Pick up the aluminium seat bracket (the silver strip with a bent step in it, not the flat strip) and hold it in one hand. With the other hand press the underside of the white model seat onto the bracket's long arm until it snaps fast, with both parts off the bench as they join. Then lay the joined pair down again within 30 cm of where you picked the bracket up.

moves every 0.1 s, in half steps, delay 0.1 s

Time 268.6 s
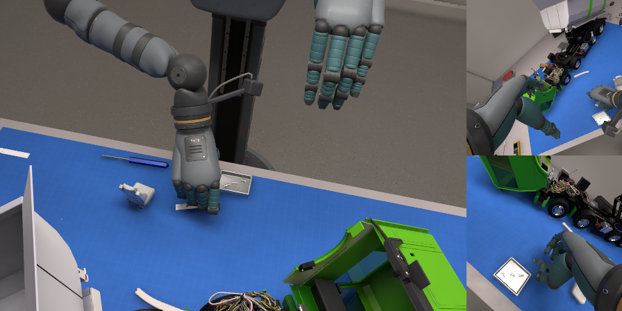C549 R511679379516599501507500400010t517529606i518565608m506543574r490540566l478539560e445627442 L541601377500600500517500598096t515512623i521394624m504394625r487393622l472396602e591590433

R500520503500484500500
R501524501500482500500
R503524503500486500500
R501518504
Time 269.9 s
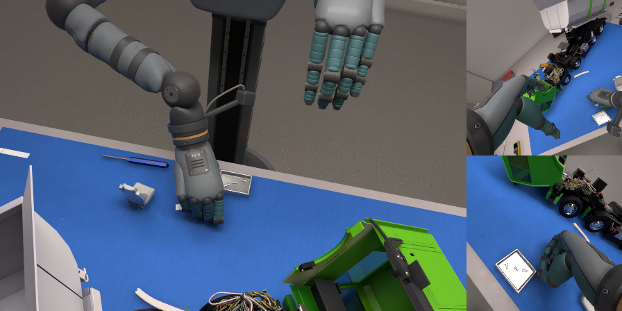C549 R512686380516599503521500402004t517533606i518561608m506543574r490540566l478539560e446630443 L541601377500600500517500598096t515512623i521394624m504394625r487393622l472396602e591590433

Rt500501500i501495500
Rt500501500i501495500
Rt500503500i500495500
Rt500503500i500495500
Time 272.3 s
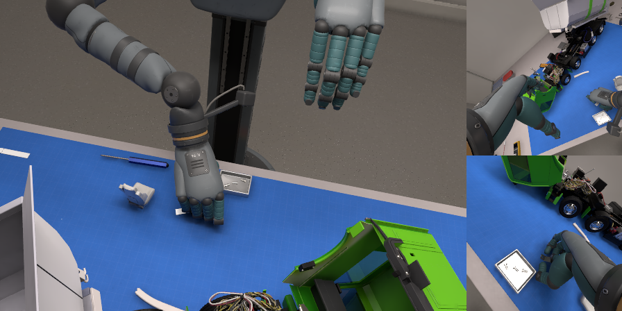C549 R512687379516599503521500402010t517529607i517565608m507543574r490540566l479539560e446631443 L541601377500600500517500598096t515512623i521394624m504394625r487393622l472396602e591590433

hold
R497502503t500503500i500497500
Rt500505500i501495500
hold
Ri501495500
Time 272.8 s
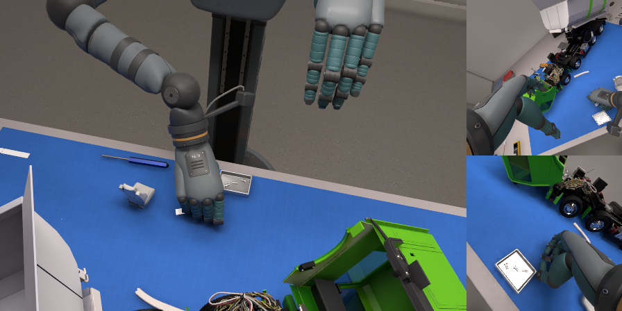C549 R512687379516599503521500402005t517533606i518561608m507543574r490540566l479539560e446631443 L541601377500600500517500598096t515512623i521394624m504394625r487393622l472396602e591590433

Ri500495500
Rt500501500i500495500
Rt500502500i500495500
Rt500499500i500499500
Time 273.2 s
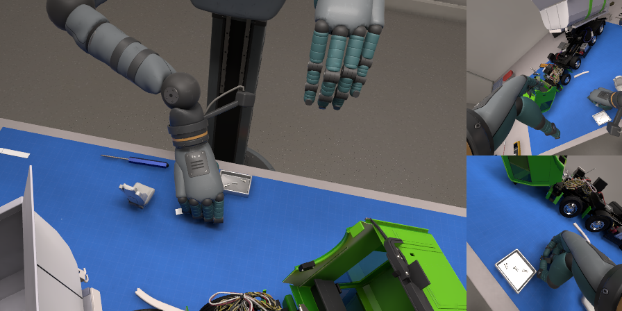C549 R512687379516599503521500402002t518534606i518556608m507543574r490540566l479539560e446631443 L541601377500600500517500598096t515512623i521394624m504394625r487393622l472396602e591590433

Rt500502498i500498498m500500499r500500499l500500499
R499502504t501504497i501496497m500500497r500500497l501500497
hold
Rt500505498i501494498m500500497r500500497l501501497
Rm500500497r500500497l501501497
Rm500500497
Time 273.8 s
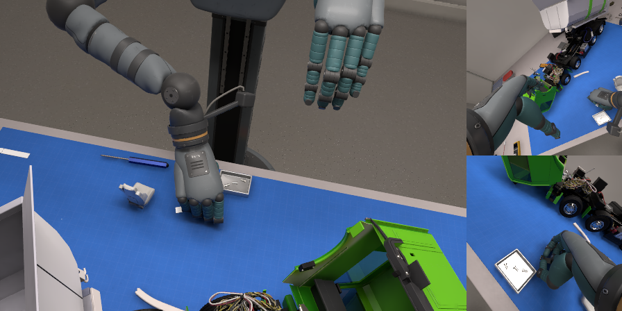C549 R512687379516599503521500402001t518534606i519557608m507543571r490540563l479539557e446631443 L540601377500600500517500598096t515512623i521394624m504394625r487393622l472396602e591590433

Ri501494497m500500497r500500497l500500498
Rm500500497r500500497l500500498
R500500503
R500496503m500500497r500501497l500501498
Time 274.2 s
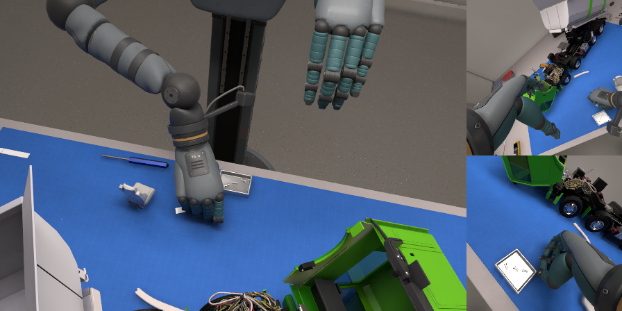C549 R512687379516599503521500402001t518534606i518557608m507544567r490540560l479540554e446631443 L541601377500600500517500598096t515512623i521394624m504394625r487393622l472396602e591590433

R500490503
R500484503t500503498i501496498m500501498
R497474503t500502499i501497499m500501500r499502500
R497466503m500500501r499501501l500500501
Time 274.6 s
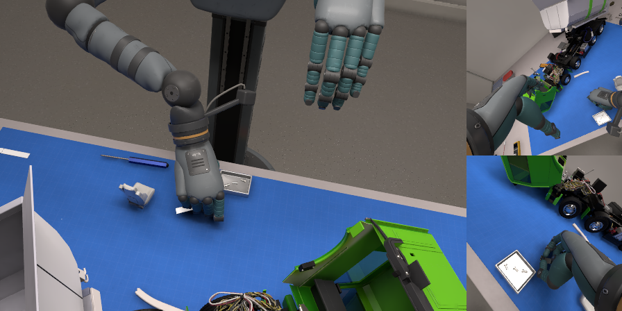C549 R512685379516599503521500402002t518534606i519557608m507544564r490541557l479541552e445629443 L541601377500600500517500598096t515512623i521394624m504394625r487393622l472396602e591590433

R499458504m500500502r500500502l500500502
R500452503i500497498m500500502r500500502
R500454503
R500458503
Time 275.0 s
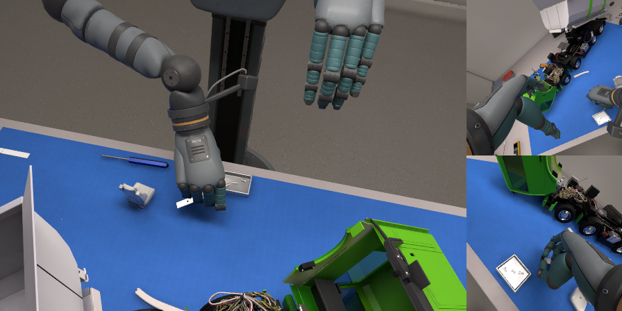C549 R512677380516599503520500402002t518534606i519556608m507544566r490542559l478541553e445625443 L541601377500600500517500598096t515512623i521394624m504394625r487393622l472396602e591590433

R499470501
R499480501
Rm500500501r500500501l501499501
hold
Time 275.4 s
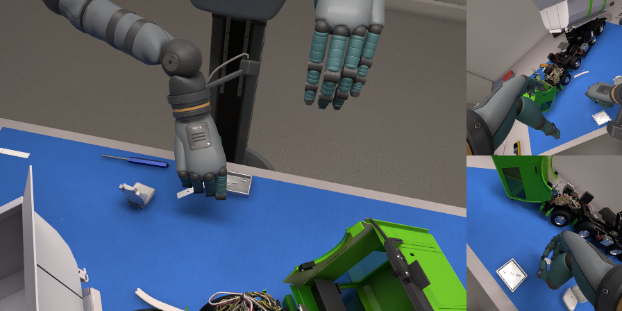C549 R512670379516599503521500402002t518534607i518556608m507544566r490542559l478541554e445622442 L541601377500600500517500598096t515512623i521394624m504394625r487393622l472396602e591590433

R499500504
hold
Lt500498501i500502501m500503500r500503500l500502501
R499498501500502497500 L497502503499498504500t500492501i500508501m500508500r500509500l500506503
R497494500501506493500 L496508504499494507500t500489501i500511501m500512500r500512500l500508504
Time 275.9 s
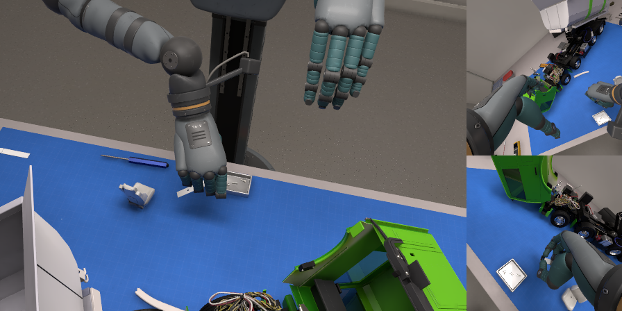C549 R512670379516599503520500402002t518534607i518556608m507544567r490542560l479540555e445622442 L540601377500600500517500599096t515511623i521396625m504395625r488395622l472397603e591590433

R494490500501512487500 L493518507500490514500t500488500i500513500m500512500r500512500
R494488500500516483500 L490524510499486521500t500488500i500511500m500512500r500512500l500504502
R493486499501520479500 L487530510496484527500t500488500i500512500m500512500r500512500l501507503
R490484499503522477500 L486534511496482530500t500486500i500512500m500512500r500512500l501512503
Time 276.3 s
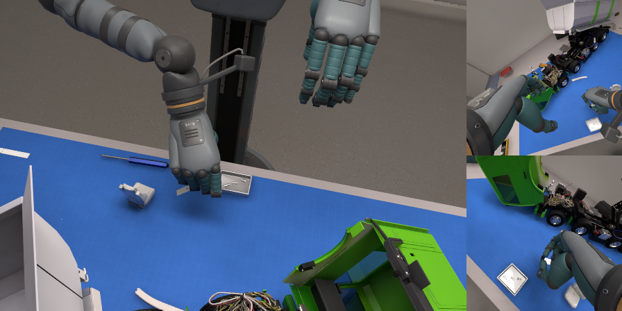C549 R512667379529596502508499400002t518534607i518556608m507544567r490542560l479540555e442623444 L538606378484599497507504600066t515494624i521413626m504413625r488413622l472405607e597596433

R490484499501522476500 L486536511497480531500t500487500i500511500m500512500r500512500l501516502
R492484497503524475500 L484536510497480531500t500489500i500512500m500512500r500512500l500513500
R492484497503524475500 L483538511497480531500t500491500i500512500m500512500r500512500l500510500
R492484497503524475500 L484538513497478531500t500491500i500508500m500511500r500507500l500511500
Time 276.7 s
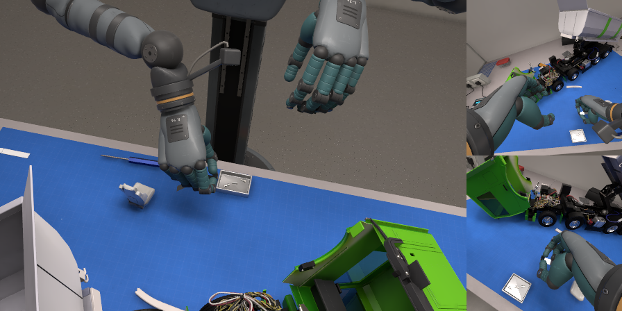C549 R511663377546589497491501400002t518534607i518556608m507544567r490542560l479540555e438625446 L534615380462592491491506599037t515480624i521428626m504428625r488428622l473423609e604603435

R490484499501524476500 L486538511497478531500t500492500i500506500m500505500r500505500l500505500
R492484500501522476500 L484538510497480531500t500497500m500503500r500504500l500504500
R493486499503522475500 L483538511497480531500i500501500r500503500l500503500
R492486497504524476500 L484538513497480531500t500493498i500505499m500504499
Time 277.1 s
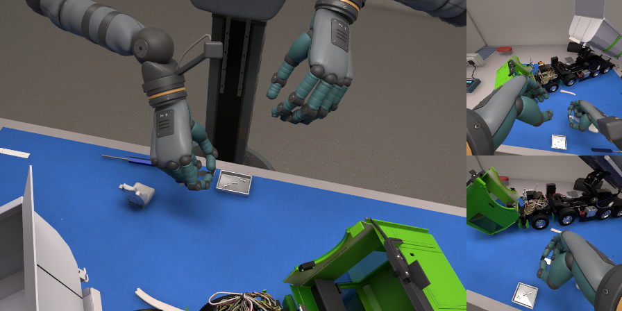C549 R510660376561579489474506404002t518534607i518556608m507544567r490542560l479540555e435628449 L530623381444581482474504596025t515474624i521434626m504434625r488434622l473430609e609611437

R492484500504524476500 L484538513496480533500t500498500i500501500m500501500l500502500e517526511
R492484500501524476500 L483538511496480533500t500494499i500504499m500502499
R493486499501524476500 L483540511497480531500t500502501i500498500m500499500
R493486499503524475500 L483540511497480531500
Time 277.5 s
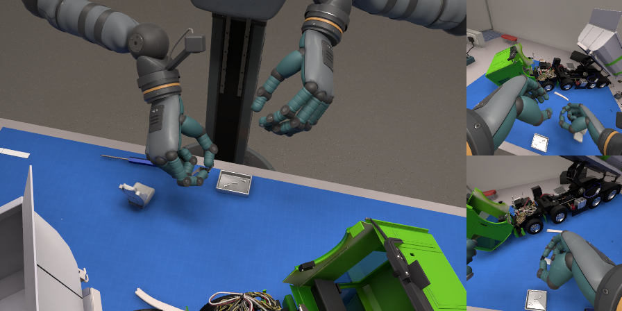C549 R509657375570568480460513409002t518534607i518556608m507544567r490542560l479540555e433630450 L527630383431567471461499592018t515469624i521437625m504436625r488434622l473432609e612615439

R494486500503522475500 L483540511499478533500
R494486500501522476500 L483540511499478533500
R493486499501524476500 L482540513497480531500
R493484499503524475500 L480538511496480530500
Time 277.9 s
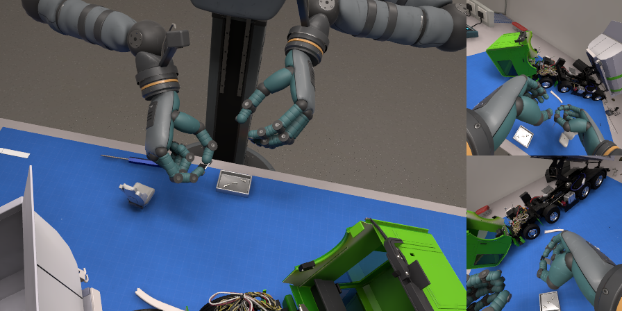C549 R507652374578553466447525419002t518534607i518556608m507544567r490542560l479540555e432635452 L522639385422546457447488584022t515471624i521435625m504435625r488434622l473432609e610626438

R494484500503524475500 L476536507497482528500
R496484499501524476500 L473534501499484524500e465558485
R497488500503520477500 L472528494497488517500e462560487
R499488501503516480500 L472520489499492510500e463550489
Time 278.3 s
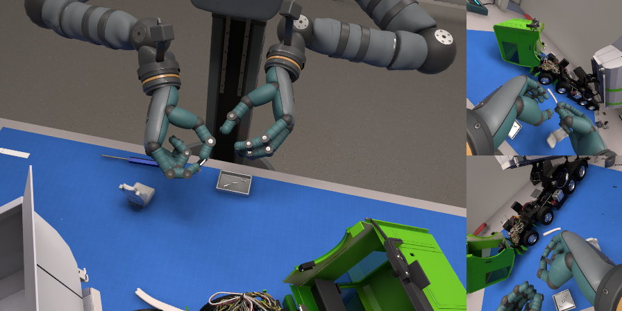C549 R507649372579541454440536428002t518534607i518556608m507544567r490542560l479540555e433637453 L517645385421532448441480578022t515471624i521435625m504435625r488434622l473432609e605634436

R499492501501512487500 L476512490e469536492
R499494501501508493500 L483506492499500501500e479522496
R500498503500504497500 L492502497
R500498503 L499500501500500500500
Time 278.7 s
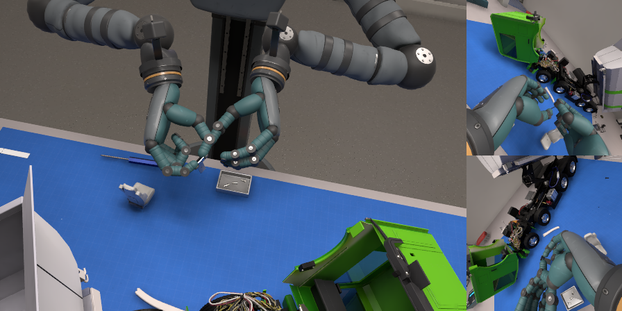C549 R506648372578535448438542434002t518534607i518556608m507544567r490542560l479540555e434639453 L513648382421529446440479577022t515471624i521435625m504435625r488434622l473432609e599643434

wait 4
L500498503
hold
L499498504
hold
hold
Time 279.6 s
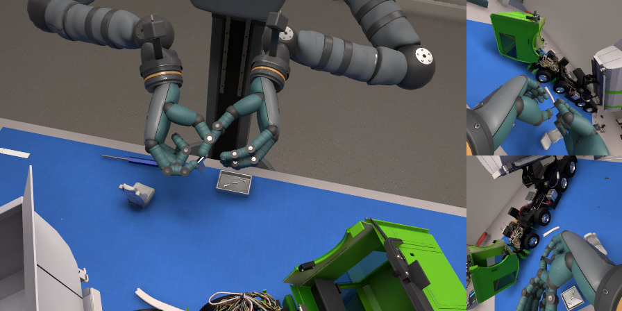C549 R506648372578535448438542434002t518534607i518556608m507544567r490542560l479540555e434639453 L513648382421529446440479577022t515471624i521435625m504435625r488434622l473432609e599643434

hold
L497500500t500498499r500501500l500501500
L492500497499500499500t500492498i500503499m500501500e487514499
L486502492t500498500i500501500m500499500e480520497
L482504490499500499500t501493498i500503499m500502499e476520496
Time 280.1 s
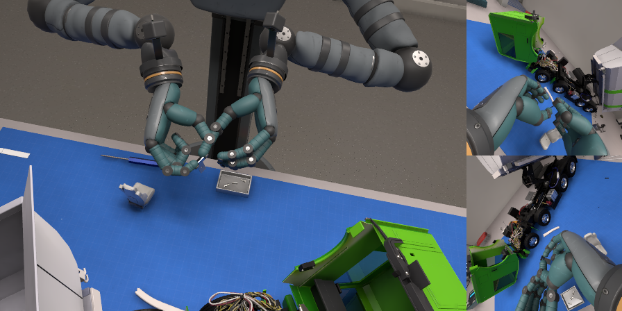C549 R506648372578535448438542434002t518534607i518556608m507544567r490542560l479540555e434639453 L511648381421530446440480577016t515467623i521436625m504435625r488435622l473433609e596645434

L479504487497500497500t501487496i500506498m500504499e475518494
L479506487t500504501i500499501m500500501e472518494
L482506490m500499501e476516496
L484504493e482516499
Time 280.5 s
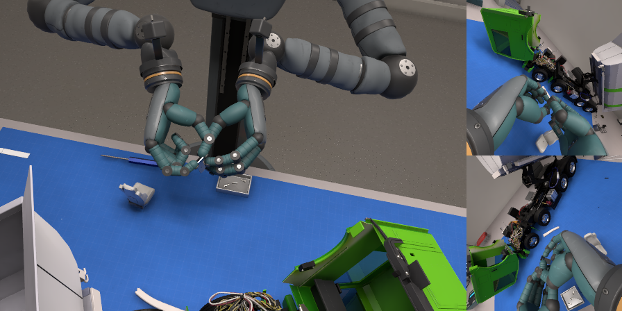C549 R506648372578535448438542434002t518534607i518556608m507544567r490542560l479540555e434639453 L507649378421530446439481577010t516463622i521438625m504437625r488435622l473433609e592648433

L490502496i500499500e484516501
L496502499e489514503
L497500500
Lt499503500
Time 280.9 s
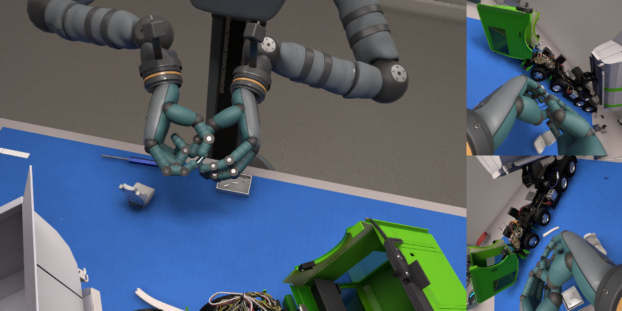C549 R506648372578535448438542434002t518534607i518556608m507544567r490542560l479540555e433640453 L505650377422530446439481577018t516469624i521436625m504436625r488435622l473433609e589651433

hold
Lt499499500i500502500m500503500r500503500l500503500
Lt500498501i500504500m500505500r500505500l500505500
Lt500498501i500504500m500505500r500505500l500505500
R501500501 L500500503t500497500i500505500m500505500r500505500l500506500
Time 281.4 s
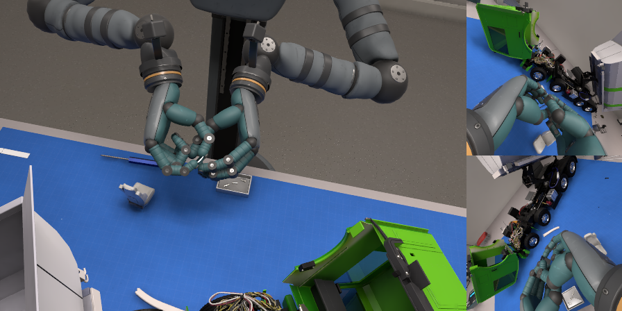C549 R506647372578535448438542434002t518534607i518556608m507544567r490542560l479540555e433639453 L505650377421530446439481577014t515467624i521438625m504439625r488439622l472436609e589651433

Lt500496500i500505500m500505500r500505500l500506500
Lt500496500i500505500m500505500r500505500l500506500
Lt500496500i500505500m500505500r500505500l500506500
Lt500496500i500505500m500505500r500505500
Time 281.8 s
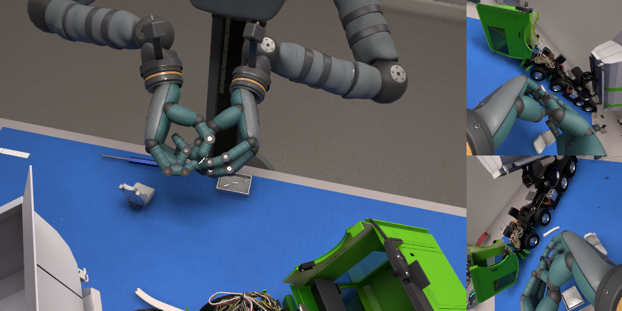C549 R506648372578535448438542434002t518534607i519556608m507544567r490542560l479540555e434640453 L505650377422530446439481577004t515463624i521444626m504445625r488445622l472444610e589651433

Lt500495500i500500499
Lt500493498i500505498m500502499r500505500l500504500
Lt502479491i499512495m500504497
Lt504468483i499519492m501508495
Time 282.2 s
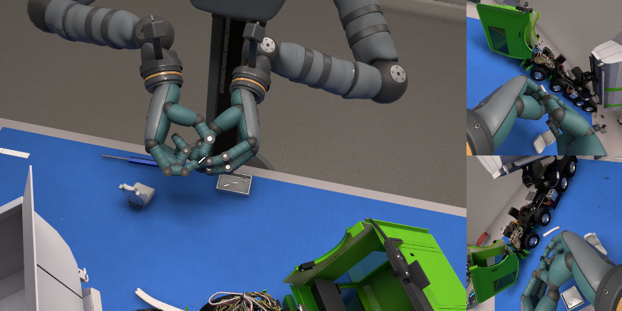C549 R506648372578535448438542434002t518534607i519556608m507544567r490542560l479540555e434640453 L505650377421530446439481577000t515460624i521447625m504448625r487450622l472449610e589652433

Lt504467481i499518491m501509494r501506497
Li500519491m501511494r501507496l501501500
Rt500502499i500498499 Lt504470483i503521490r501504498
Rt500502499i500498499r500500499l500501499 Lt502471484i502523489r500501500
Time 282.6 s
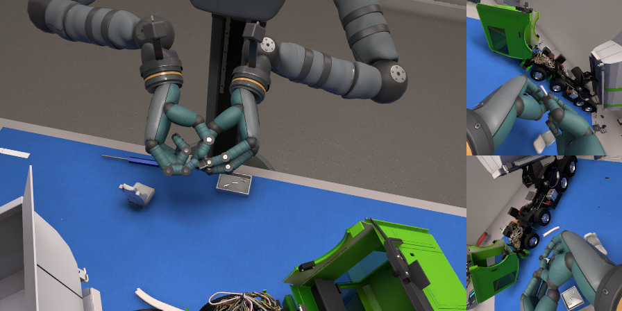C549 R506648372578535448438542434000t518536605i519554606m507544567r490542560l479540555e434640453 L505650377422530446439481577000t518456623i520445626m505449624r488454620l473450610e589651433

Rt500504501i500497501m499499507r500498506l500499505
Rt500497501i499507501m499500504r500499503l500499503
Rt500492501i499512501
Rm500500502r500500502l500500502 Lt499471484r501502499
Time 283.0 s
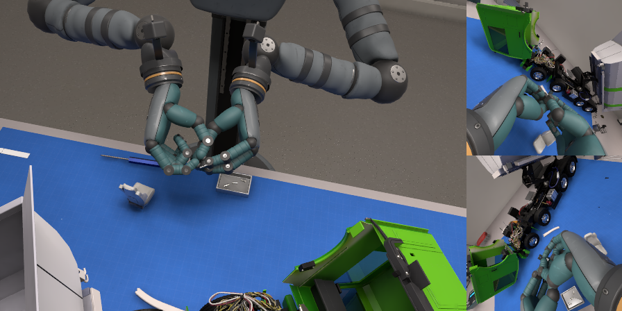C549 R506648372578535448438542434000t518537606i519556607m506544572r490540564l479539558e434640453 L505650377422530446439481577000t518456623i520445626m505449624r488454621l473451610e589651433

Ri499506500m500500502
hold
Rm500500501
R500498503m500500501
R494496503
R486490503 Lt498472485
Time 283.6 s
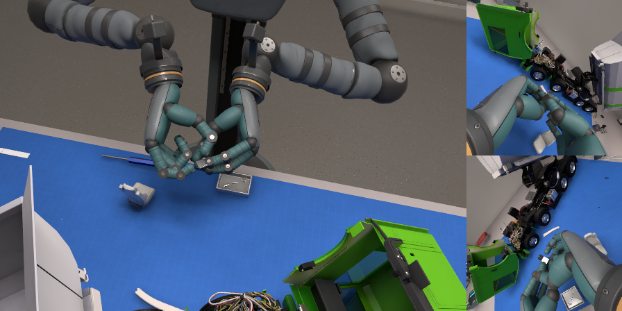C549 R506648372578535448438542434010t518530606i518564607m506544574r490540566l478539560e433639453 L505650377422530446439481577000t518456623i520445626m505450624r488454621l473451610e589651433

R475482503
R465478502
R460476500e475476514
R460476500e477478514
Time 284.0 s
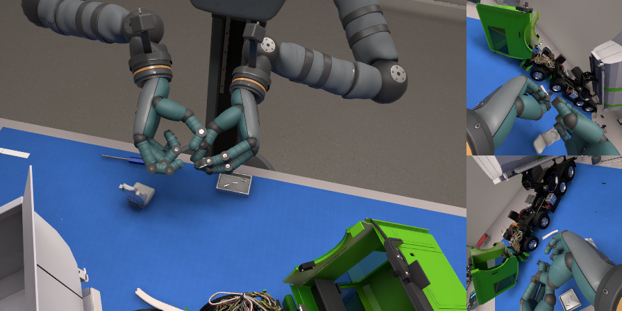C549 R500644372578535448438542434010t518530606i518565607m506544574r490540566l478539560e429636455 L505650377422530446439481577000t518457623i520446625m505450624r488454621l473451610e589651433

R469480500
R482488501 Lt497471484r500501499
R493494501
hold
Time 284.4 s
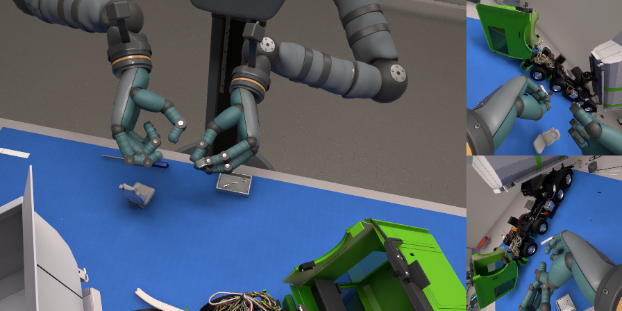C549 R494641372578535448438542434010t518530606i518565607m506544574r490540566l478539560e426634457 L505650377422530446439481577000t518457623i520446625m505450624r488454621l473451610e589651433

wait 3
R503500503
Lt496472485
hold
hold
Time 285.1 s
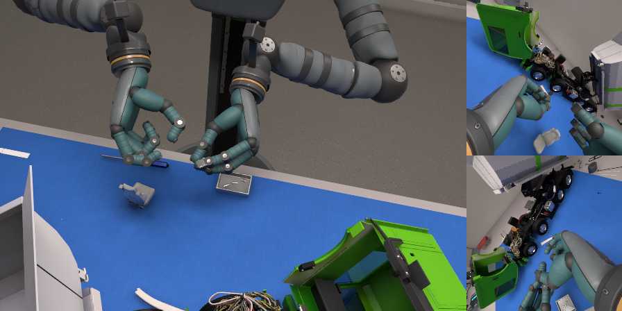C549 R494640371578535448438542434010t518530606i518565607m506544574r490540566l478539560e426634457 L505650377422530446439481577000t517457623i520446625m505450624r488453621l473451610e589651433

Rt500499502i500501503m500500501
Rt500493509i499509511m500501512
Rt501478517i501524517m499510532
Rt500466516i504535514m498539547
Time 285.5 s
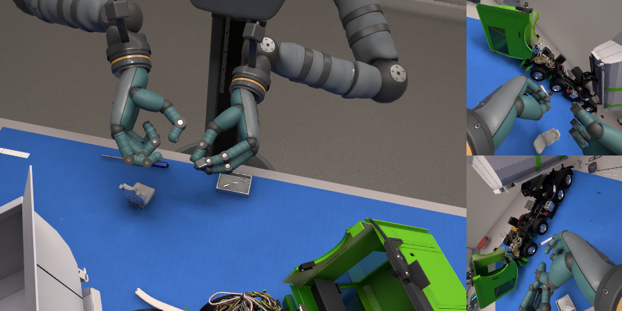C549 R494640372578535448438542434016t518526612i517570615m506543581r490540566l478539560e426634457 L505650377422530446439481577000t517457623i520446625m505450624r488453621l473451610e589651433

Rt498467508i504528506m500559538
Rt497480500i505513500m501547518
Rt497491497i504506498m502529502
Rt499496499m501511499
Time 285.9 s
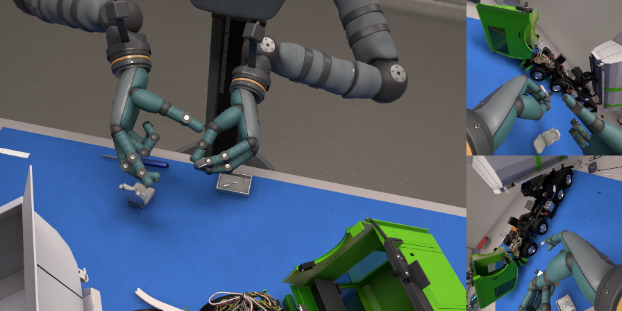C549 R494640372578535448438542434095t516491624i522603625m505598626r490540566l478539560e426634457 L505650377422530446439481577000t517457623i520446625m505450624r488453621l473451610e589651433

Ri501503499 Lt495472484i499523488r500501500
Rt500499500
hold
R500500503t500509501i500495500m500495500
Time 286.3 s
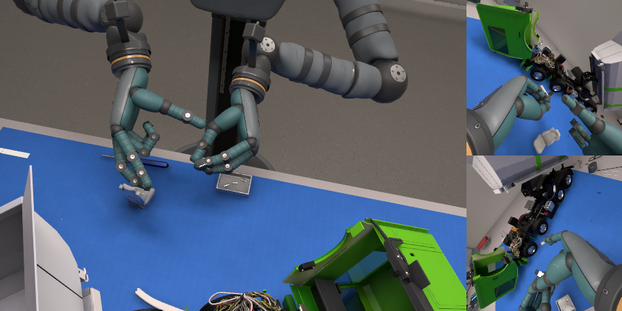C549 R494640372578535448438542434096t515488623i524605625m506606625r490540566l478539560e426634457 L505650377422530446439481577000t517457623i520446625m505449625r488453621l473451610e589651433

R499500501503498503500t500515501i500489501m500489500 Lt495472485r501503499e497508503
R496502501504494507500t500515501i500488500m500488500 L501500504501500501500
R493502501506490514500t500513500i500493499m500488500 L501504507504502501500e499514507
R487504501509486520500t500513500i500493499m500488500 L503504508506504500500e501512507
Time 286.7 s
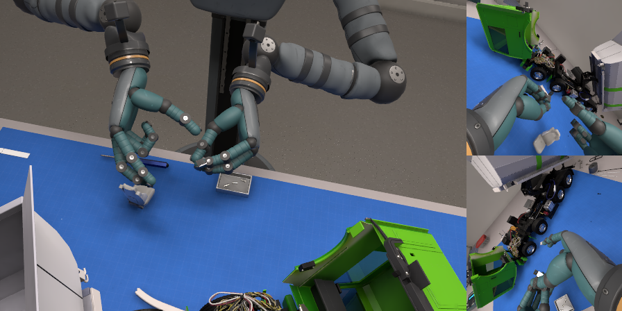C549 R494641372578539452438541433077t515502624i523592626m506595625r490540566l478539560e426632457 L505650377421530446440480577000t517457623i520446625m505449625r488453622l473451610e589653434

R486506500511482525500t500514500i500489500m500488500 L504504510507504501500
R484508499513480527500t500507500i500488500m500488500 L504506510507504501500
R486508500514480528500t500504500i500488500m500490500 L506506508507504501500
R486508500513482530500t500502500i500495500m500495500 L504506510508504500500
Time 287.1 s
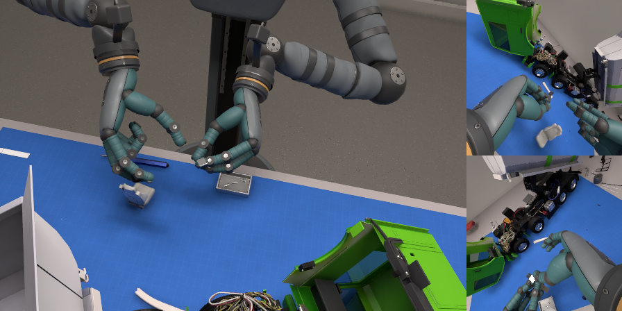C549 R490643372575557466441536428050t515515624i523581625m506580625r490540566l478539560e427627455 L506652379419532450442476578000t517457623i520446625m505449625r488453622l473451610e590654435

R486506500511480528500i500496500m500497500 L504506510508504500500
R486506500513480527500t500501500i500499500 L504504510507504501500
R487506501513480527500t500505499i500496499m500496499r500500498l501500498 L503504508507504501500
R487508501511480528500t500499500i500499500m501500500r500500501l501500500 L504506507507504501500
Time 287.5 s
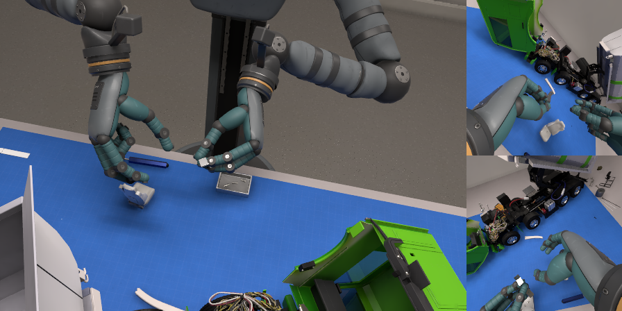C549 R486646372565574483445531423044t515517624i523576625m506576625r490540566l478539560e430621451 L506653381418535455445470578000t517457623i520446625m505449625r488453622l473451610e592653436

R487508499511480528500t500501500m500500501r500500501 L504506510507504501500
R487508499513482527500m500501501r500500501l500500501 L504506510508506500500
R486510500513482527500 L504506510508506500500
R487510501511480528500 L504506510507504501500
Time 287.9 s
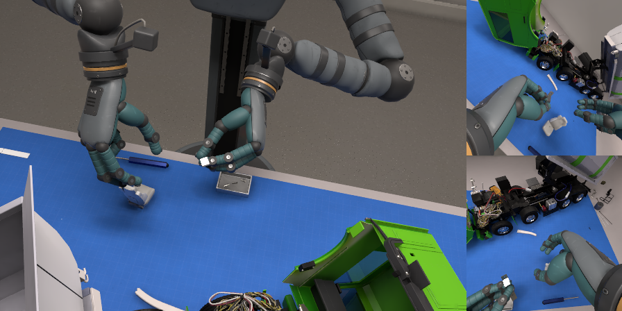C549 R483648372549587500450528418042t515518624i523575625m506575626r490540566l479539560e436617447 L507655382416537460448465578000t517457623i520446625m505449625r488453622l473451610e594653436

R487508501511480528500 L504506510507504501500
R489508500511482528500 L503506508507504501500t494472485m499509495
R489510500513482527500 L503506508508504500500
R489514503511482525500 L504506510508504500500
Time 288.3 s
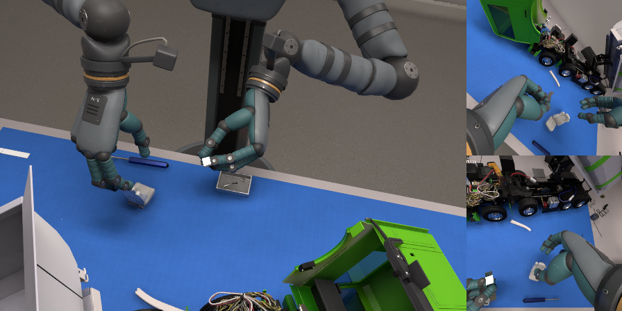C549 R479651372529595514457526413042t515519624i523575625m506575626r490540566l479539560e443613444 L508656384414538465451460577000t516457623i520446625m503450625r488453622l473451610e596652437

R490520504510484524500 L503506508507504501500m502507496r500504498
R493526507507488518500 L501506510506504500500
R497530508506492511500 L503504508506504500500
R501530510503496506500 L501504507506504500500
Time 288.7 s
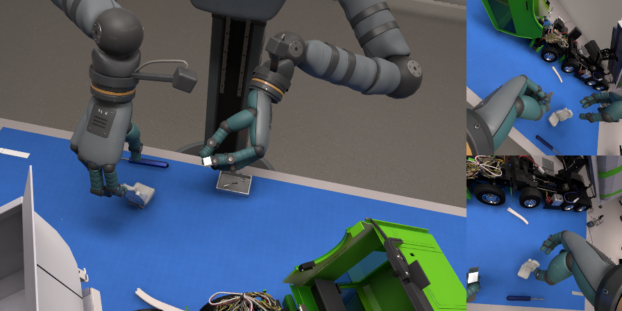C549 R477656373512596524463526411042t515519624i523575625m506575626r490540566l479539560e446614442 L508658386413540470453456577000t516457623i520446625m504449625r487453622l473451610e598652438

R503522508 L501502504
R499514507 L501502504
R499506504500500500500
L499498504501500501500
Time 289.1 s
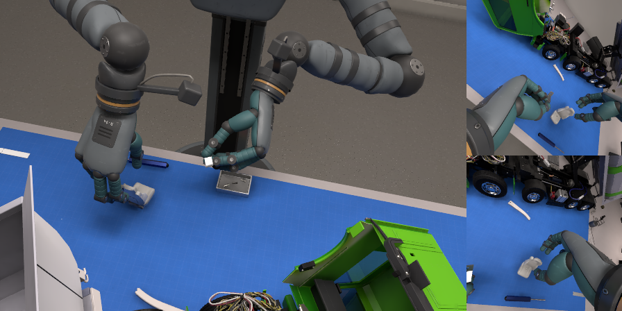C549 R477660374510596525463527411042t515519624i523575625m506575626r490540566l479539560e446615442 L509659387413540472454455576000t516457623i520446625m504449625r487453622l473451610e598652438

hold
L499498501500500500500
R501500504t500504500i500495500m500495500 Lt493472485m501508496
R500506506t500505500m500494500
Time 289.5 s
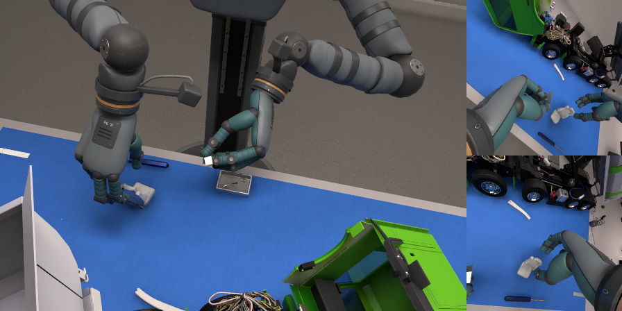C549 R477661374510596525463527411040t515519624i523574625m506574626r490540566l479539560e446615442 L509659387413540472454454576000t516458623i520446625m504449625r487453622l473451610e598651438

R500514506i500495500
R500520508t500503500i500498500m500498499
R501526510t501513497i500493498m500493497r500500498l500500498
R503532511t499500500i500499500m500499500r499500500l500501500
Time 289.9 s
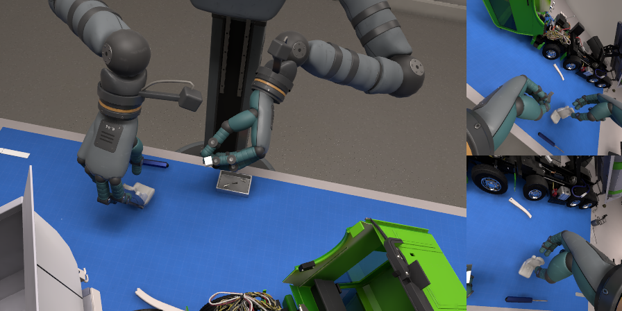C549 R477664375510596525463527411031t516524624i523569625m506569625r490540566l479539560e445617442 L509659387413540472454454576000t516458623i520446625m505449625r487453622l473451610e598651438

R503532511t499498500i500501500m500501500r500500501l500500501
R503528511m500504501r500500501l500500501
R501524510
R501516507
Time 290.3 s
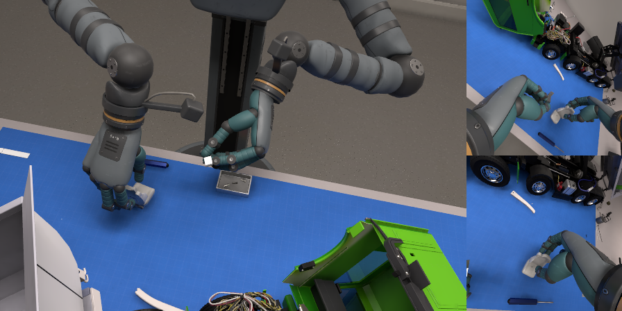C549 R478671377510596525463527411030t515524624i523569625m506569625r490540566l478539560e443621443 L509659387413540472454454576000t516458623i520446625m505449625r487453622l473451610e598651438

R500508506
hold
R500500503
Rt500501500i500499500m500499500
Rt500504500i500496500m500496500
hold
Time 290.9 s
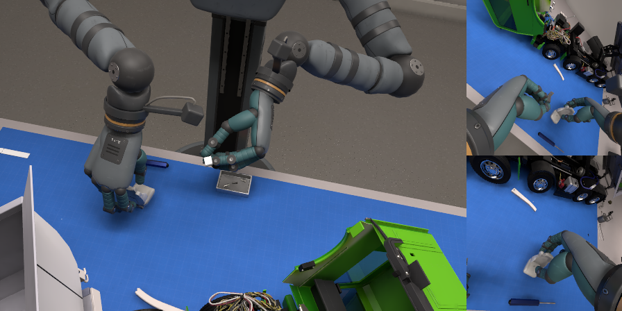C549 R478673377510596525463527411031t515524624i523569625m506570625r490540566l478539560e443621443 L509659387413540472454454576000t516458623i520446625m505449625r487453622l473451610e598651438

Ri500496500m500496500
Rt500503500i500496500m500496500 Li499522489m500509495r502505497
Ri500496500m500496500
Rt500503500i500496500m500496500
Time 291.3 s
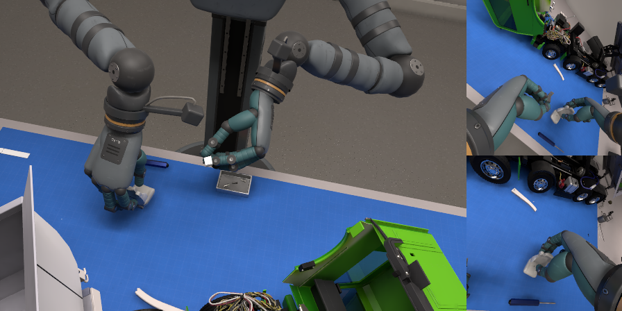C549 R478673377510596525463527411020t515529624i523563625m506564625r490540566l478539560e443621443 L509659387413540472454454576000t516458623i520446625m505450625r488453621l473451610e598651438

Rt500503500i500496500m500496500
Rt500503500i500496500m500496500 Lr501504498
Rt500503500i500496500m500496500
Rt500503500i500495500m500496500
